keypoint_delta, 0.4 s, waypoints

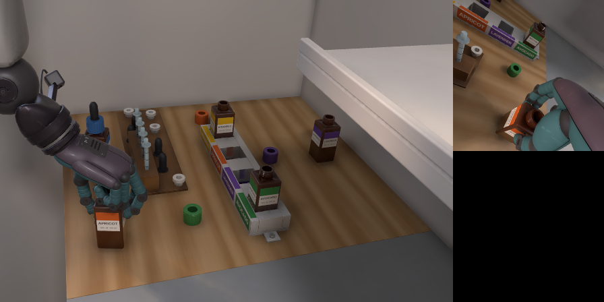R -148 464 558, 0 100 0, 100 0 5, 38, tips 15 19 124, 23 72 125, 7 72 126, -10 41 64, -21 39 58. Base. Camera 534, 4 53 85, 100 -7 0

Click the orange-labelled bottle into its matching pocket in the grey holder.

R500493500515501502484501500t501512498i500493499m499493498r500500495l500500496 B500500500
